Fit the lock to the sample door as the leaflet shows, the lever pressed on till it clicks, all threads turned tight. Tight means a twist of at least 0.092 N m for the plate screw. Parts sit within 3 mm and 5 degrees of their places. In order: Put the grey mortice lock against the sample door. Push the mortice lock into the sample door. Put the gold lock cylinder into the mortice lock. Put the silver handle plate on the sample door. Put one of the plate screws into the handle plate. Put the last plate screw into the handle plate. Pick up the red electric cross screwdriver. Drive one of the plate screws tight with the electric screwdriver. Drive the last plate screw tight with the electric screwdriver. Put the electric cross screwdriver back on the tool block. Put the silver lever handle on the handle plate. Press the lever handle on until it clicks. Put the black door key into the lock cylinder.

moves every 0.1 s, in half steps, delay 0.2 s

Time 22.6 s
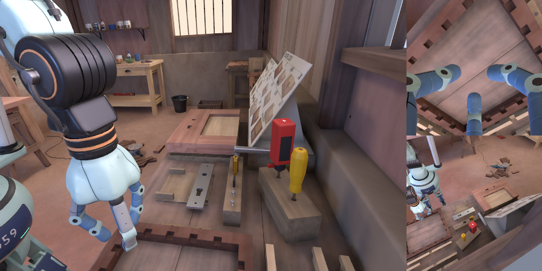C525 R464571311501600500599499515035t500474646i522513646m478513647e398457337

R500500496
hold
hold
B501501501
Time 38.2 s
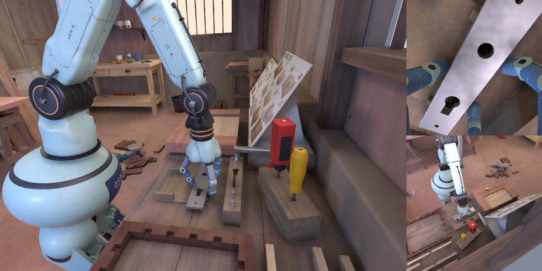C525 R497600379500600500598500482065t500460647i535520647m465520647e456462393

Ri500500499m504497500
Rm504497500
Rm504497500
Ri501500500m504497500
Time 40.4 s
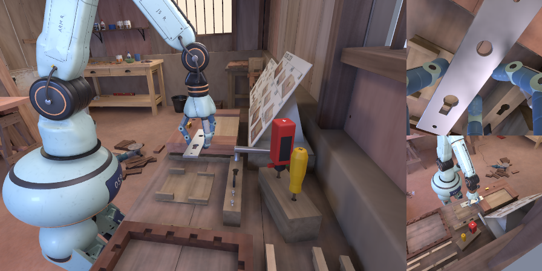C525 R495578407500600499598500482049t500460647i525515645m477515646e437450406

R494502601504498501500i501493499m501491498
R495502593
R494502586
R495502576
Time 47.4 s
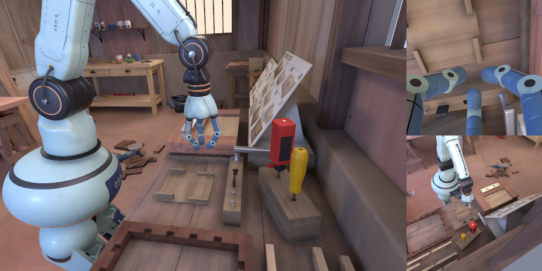C525 R497574390499600502577499564021t500481646i516509647m484509647e437450401

R516500396496466499500
R515502403496470500500
R519504411496472500500
R527512427498478499500
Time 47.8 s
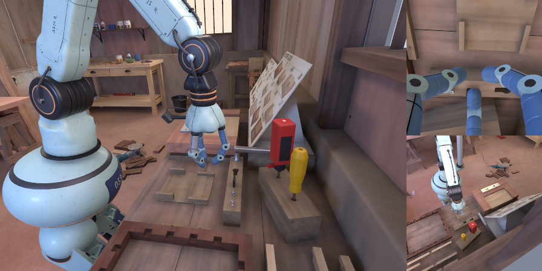C525 R499574370499600502561499580022t500481646i517509647m484509647e441453393

R536520448498486499500
R541524469498492499500
R540526486
R533522494
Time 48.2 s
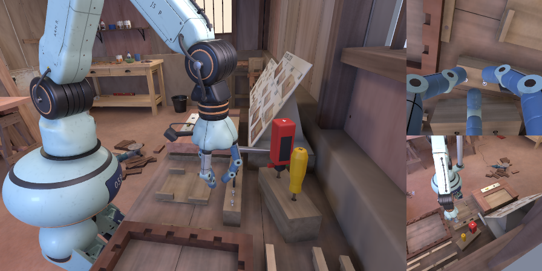C525 R505576351499600501544500590022t500481646i517509647m484509647e448458385

R525518497
R513510499
hold
hold
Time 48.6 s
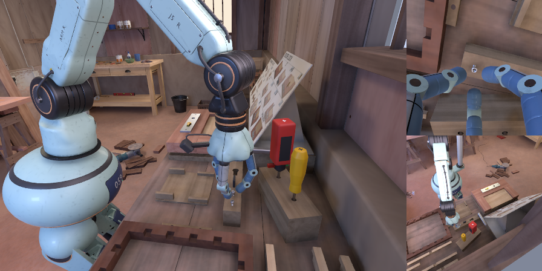C525 R512581349499600500542500591022t500481646i517509647m484509647e454463382

hold
R500514500
R497530501
R497534501498500499500
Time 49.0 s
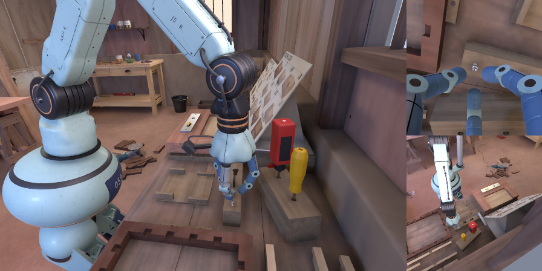C525 R513582349500600500543500590022t500481646i517509647m484509647e455464382

R499530502
R500524500
R500518500
R500510500
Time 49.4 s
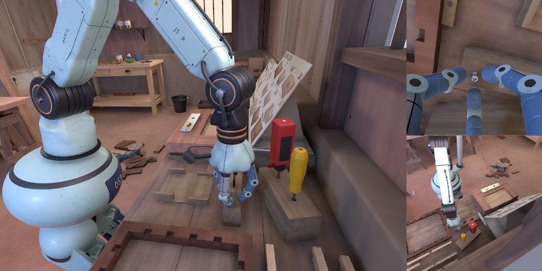C525 R513588349500600499543501590022t500481646i517509647m484509647e457466381

Ri500501500
hold
hold
R500500500
R500496500i500501501
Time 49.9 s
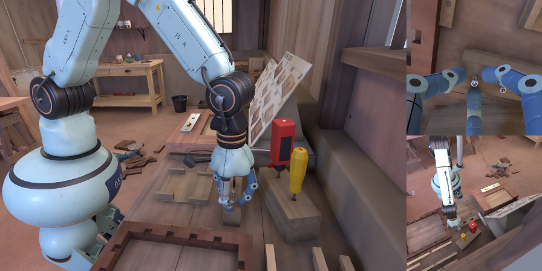C525 R513590349500600499543500590021t500481646i517509646m484509646e458467380

R500496500m499501500
hold
R500498500
hold
Rt500504500i495497499m504498500
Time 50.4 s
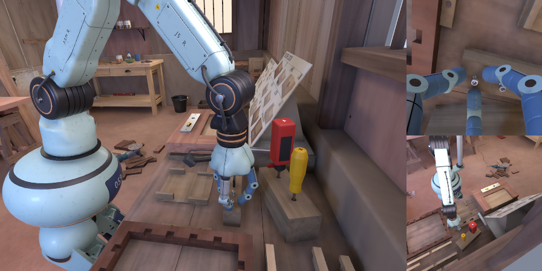C525 R513589349500600499543501590023t500481646i517510647m483510647e458467381

hold
Rt500504500i495497500m504497500
Rt500504500i496498500m504497500
Rt500504500i496498500m504497500
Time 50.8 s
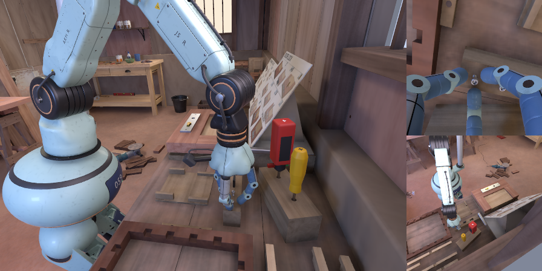C525 R513589349500600499543501590017t500484646i514508646m485509647e458467381

Rt500504500i495497500m505498500
Rt500504500m505498500
Rt500501500i499499499m501500499
Rt500503498i495497497m505497497
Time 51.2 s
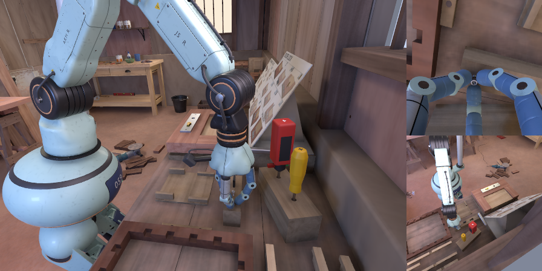C525 R513589349500600499543501590008t500488646i510506647m489506647e458467381

Rt500505497i493496495m507495495
hold
hold
Ri494497497
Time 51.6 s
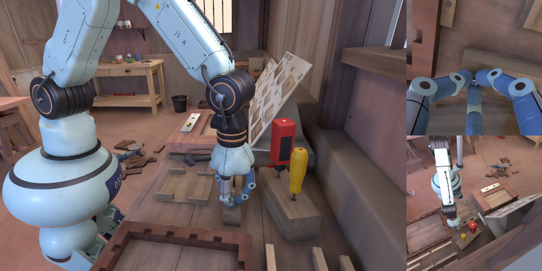C525 R513589349500600499543501590005t500489646i509505647m490506647e458467381

hold
hold
hold
hold
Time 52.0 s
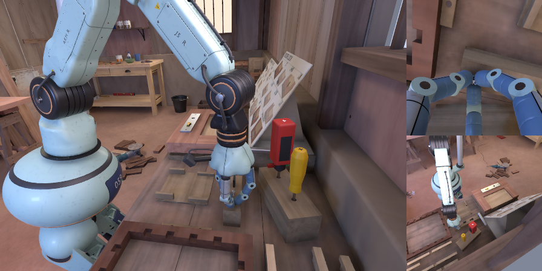C525 R513589349500600499543501590005t500489646i508505646m490505646e458467381

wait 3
R500498500
R500486500
R497470501
R488454502
R476444506
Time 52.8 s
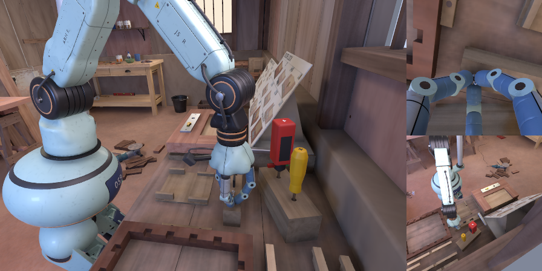C525 R513588349500600499543501590005t500489646i508505646m490505646e457466381

R455442514
R439446527
R447460556500502500500
R466478584502504501500
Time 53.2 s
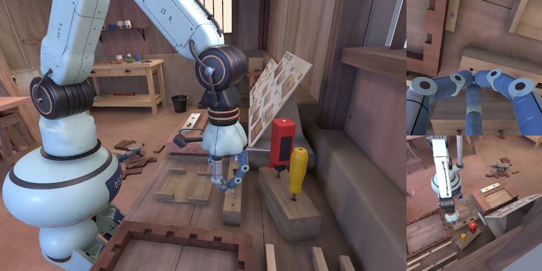C525 R507577350500600499543501591005t500489646i508505646m490505646e449459385

R482490598501506503500
R489494603501506503500
R491496604502506501500
R490496606502506501500
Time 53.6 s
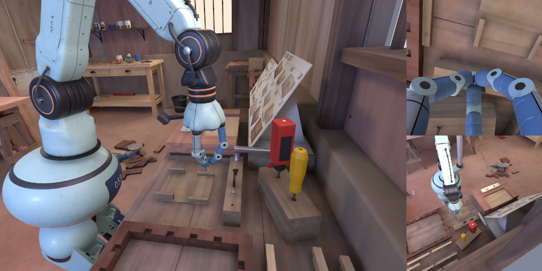C525 R499571367500600499545501589005t500489646i508505646m490505646e438451394

R490496606502506501500
R491496604502504501500
R491496604502506501500
R491496604502506501500
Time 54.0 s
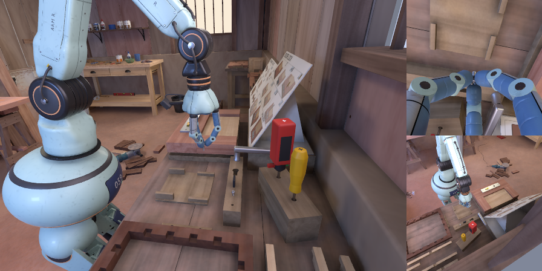C525 R497570387500600499549501587005t500489646i508505646m490505646e433448402

R492496607504506500500
R490496606504506501500
R490496606502506501500
R492496607502504501500
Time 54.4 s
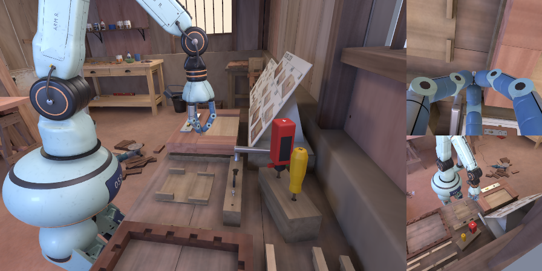C525 R494569412500600499553501585005t500489646i508505646m490505646e430447407

R492496607502504501500
R490496606502506501500
R490496606504506501500
R490498606504506501500m505496497
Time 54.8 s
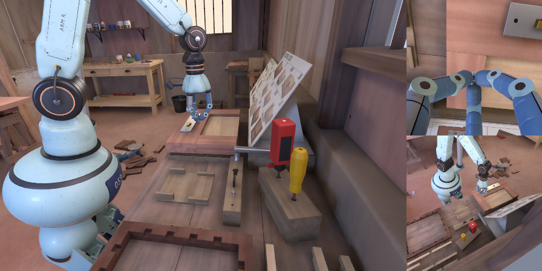C525 R492567435500600498556502583005t500489646i508505646m490505646e431448412

R490496606502506501500
R490496606503506499500
R490496600503504499500
R492496589502504501500
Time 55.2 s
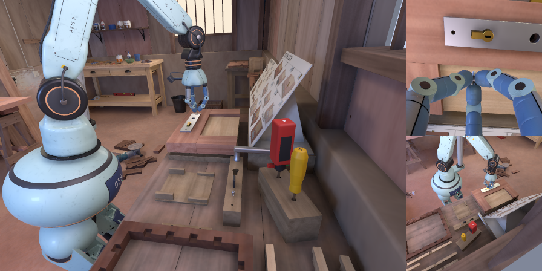C525 R490566458499600498560502580005t500489646i508505646m490505646e434450420

R494498579502504501500
R493498571502504501500
R493498560502504501500
R495498550
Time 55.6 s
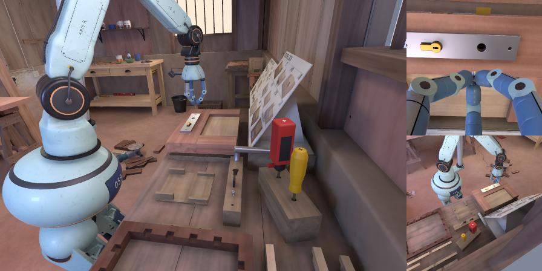C525 R488566478500600499562501578005t500489646i508505646m490505646e437453428

R497498540502502501500
R497500529
R498500516
hold
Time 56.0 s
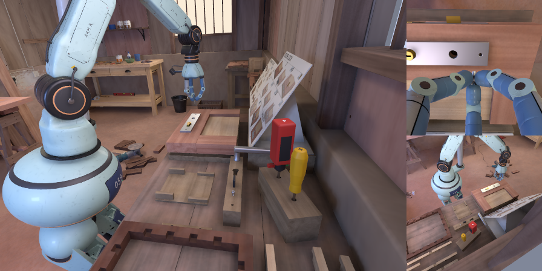C525 R487565488499600499564501577005t500489646i508505646m490505646e439456434

hold
hold
R501514498
R501528498
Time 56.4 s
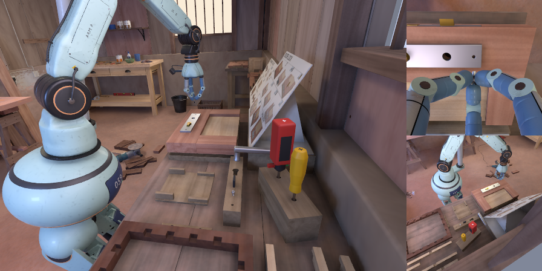C525 R487565491499600500564501577005t500489646i508505646m490505646e439457435

R500538500
R500542500
R500538500
R500530500
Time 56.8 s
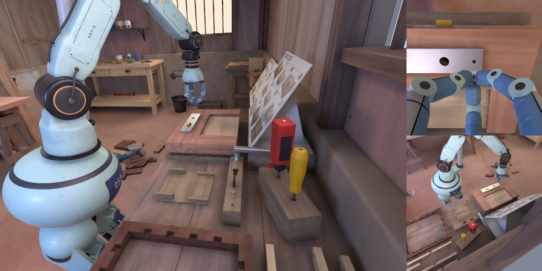C525 R487572491499600499564501577005t500489646i508505646m490505646e441458437

R500522500
R500516500t500505497m506498497
R500508500
R501506498
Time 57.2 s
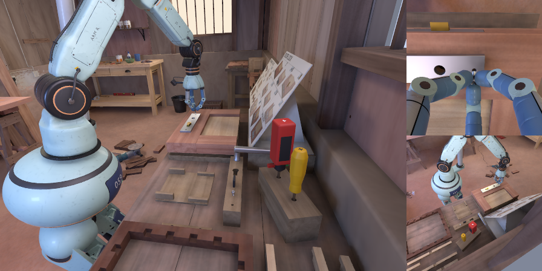C525 R487578491499600499564501577005t500489646i508505646m490505646e443461439

R503504499
R503504499
R500506500
R500508500m506495497
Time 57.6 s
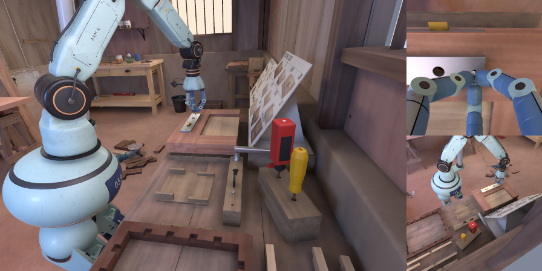C525 R487579491499600500564501577005t500490645i508505646m491506646e444461440

R499508502
R499508502
R500508500
R500506500
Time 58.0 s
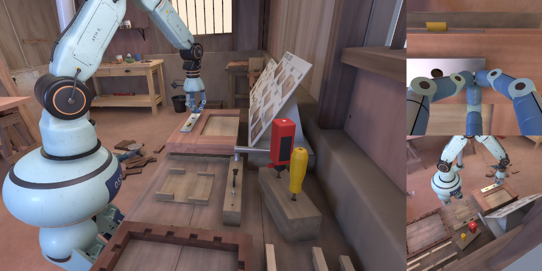C525 R487580491499600500564501577005t500490645i508505646m490505647e444462440

R498504499
R498504499
R500504500
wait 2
Rt500503499i495498497m505498497
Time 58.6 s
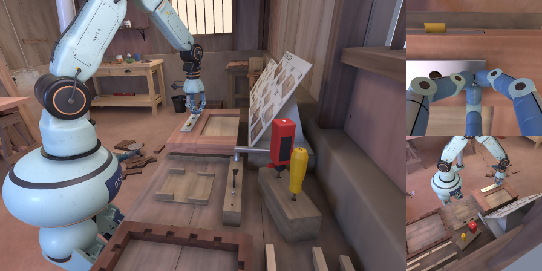C525 R487582491499600500564501577005t500490645i509505646m490505647e444462441

R498500499t500501500i498499499m502499499
Rt500499500i501500500m499500500
R500496500t500497500i503501500m497501500
R501480498t500494500i505502500m496502500
R500464489t500492501i508504500m494504500
R503466460500498500500t500494501i506503500
R509480428500496500500i503502500m497502500
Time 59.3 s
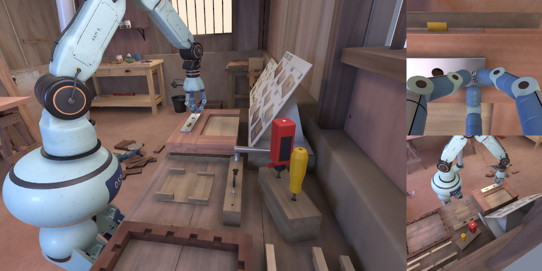C525 R487580491499600500564501577010t500487645i511506646m488506647e444462440

R514492406500496500500
R515498398500494500500
R515500394498494499500
R513500393498494499500
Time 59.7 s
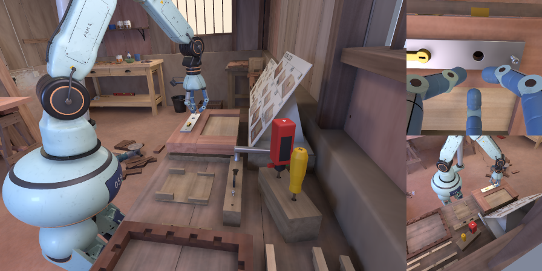C525 R489575474499600500562500578022t500481646i516509646m483509647e441456431

R513498393498494499500
R515498392498494499500
R515500394498494499500
R515500394498494499500
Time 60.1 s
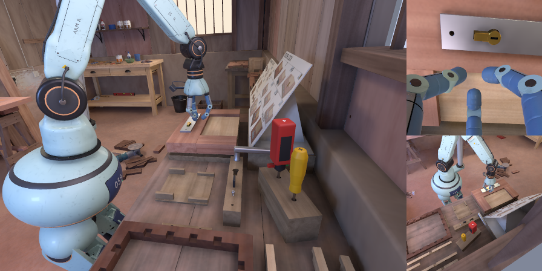C525 R492575451500600501558500581022t500481646i516509646m483509647e438452420

R515498394498494499500
R515498392497494501500
R515500392497494501500
R515500392498494499500
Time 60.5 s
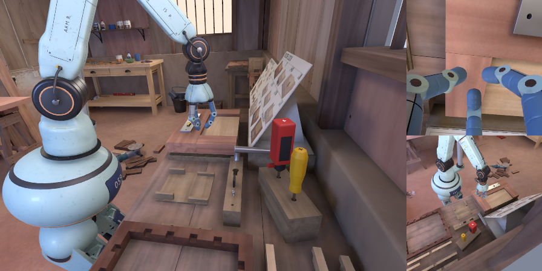C525 R495574427500600501554499584022t500481646i516509646m483509647e436450412

R515500392498494499500
R515500392498494499500
R515500392498494499500
R515498392498494499500
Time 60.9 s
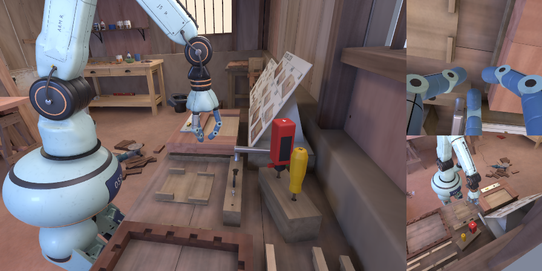C525 R498574403499600501550499586022t500481646i516509646m483509647e436450405

R515498392497494501500
R515500392497494501500
R515500398498494499500
R516502407498494499500
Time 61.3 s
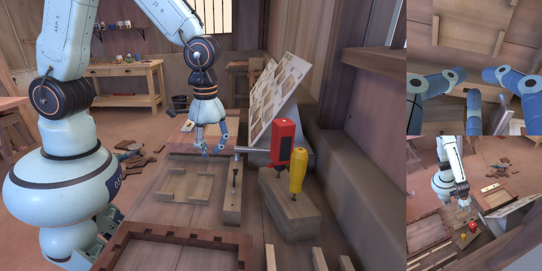C525 R501574380499600502546499589022t500481646i516509646m483509647e440451398

R526510424
R536520443497498501500
R542526465
R542528482498498499500
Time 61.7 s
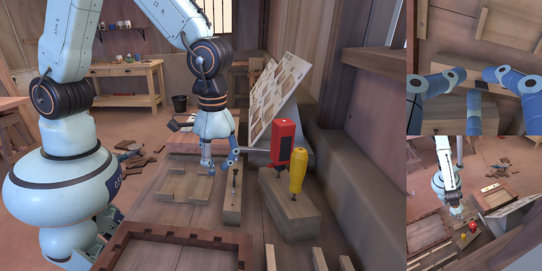C525 R505575361499600502543499590022t500481646i516509646m483509647e445455390

R535522494
R525516497
R513510499
hold
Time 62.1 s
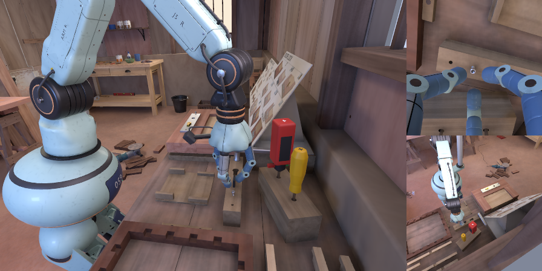C525 R513581358499600501542500591022t500481646i516509646m483509647e453461386

R500500500
hold
R500502500
R500514500
R498526499499502497500
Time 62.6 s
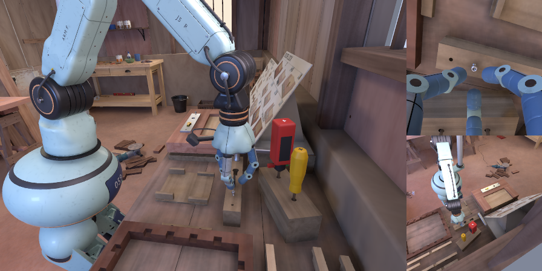C525 R514581357499600501542500591022t500481646i516509646m483509647e455463386

R498528499
R500524500
R500520500
R500516500
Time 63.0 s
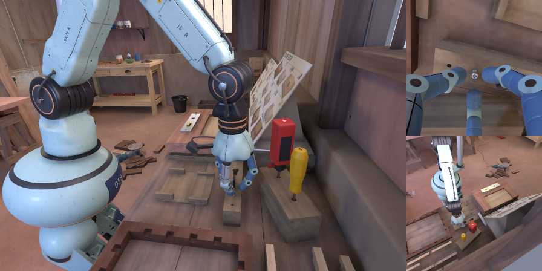C525 R514587357500600500543499590022t500481646i516509646m483509647e456464385

R500510500
hold
hold
hold
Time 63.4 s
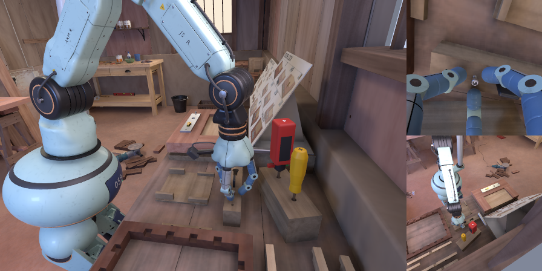C525 R514590357500600500543500590022t500481646i516509646m483509647e458466384

Rt500505500i496498500m505498500
hold
Rt500505500i496498500m505498500
Rt500505500i496498500m505497500
Rt500505500i496498500m504497500
Rt500505500i496497500m505497500
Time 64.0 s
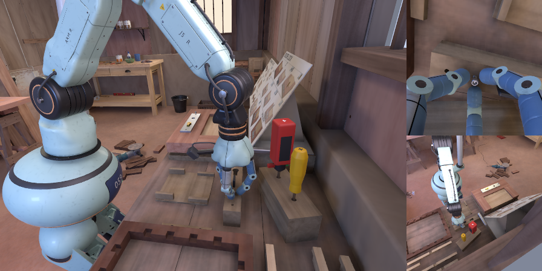C525 R514590357500600500543500590013t500486646i513508646m487508647e458466384

Rt500505500i496497500m505497500
Rt500502499i497498498m504498498
Rt500505496i493496495m508495494
Rt500505496i492496495
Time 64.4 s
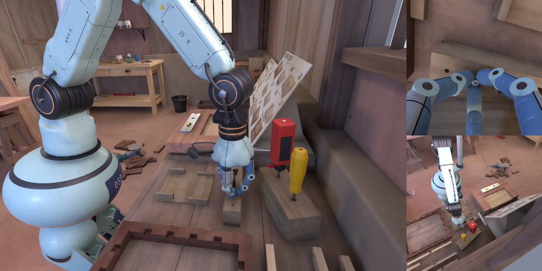C525 R514589357500600500543500590006t500490647i511506647m490506648e458466384

Ri493497496m507496496
hold
Rm506497497
Rm507497496
